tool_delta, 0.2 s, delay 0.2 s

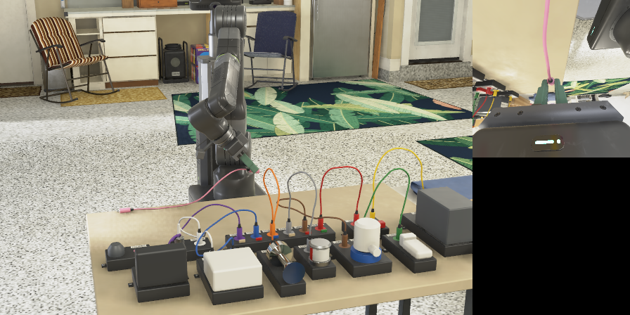R 43 596 1820, 62 76 17, -27 0 96, 13. Base. Camera 710, 0 30 96, 100 1 0

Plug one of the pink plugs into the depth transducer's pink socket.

R537431414501535500487 B500500500
